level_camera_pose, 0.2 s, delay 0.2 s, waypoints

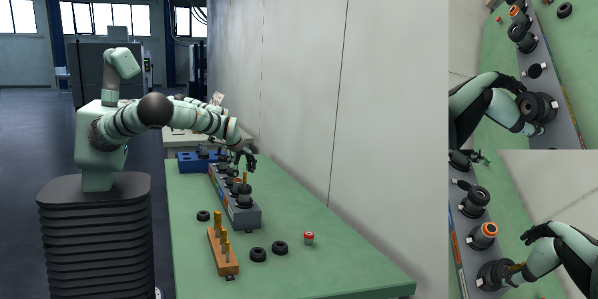R 72 380 1096, 0 100 1, 73 -1 68, 67, tips 13 -1 105, 20 79 106, 5 79 105. L 1 433 1448, -17 96 21, -61 -27 74, 62, tips 13 -2 105, 20 -76 106, 5 -76 106. Camera 576, 0 26 97, 100 -1 0
R518595524500600501573499568067t500500500i500500500m500500500 L500608612483596521439473574062t500500500i500500500m500500500

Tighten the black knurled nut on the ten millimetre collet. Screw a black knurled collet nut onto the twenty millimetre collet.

R522606499500600500596500529081t500490499i500510499m500510500 L500608612474597499403474498061t500499500i500501500
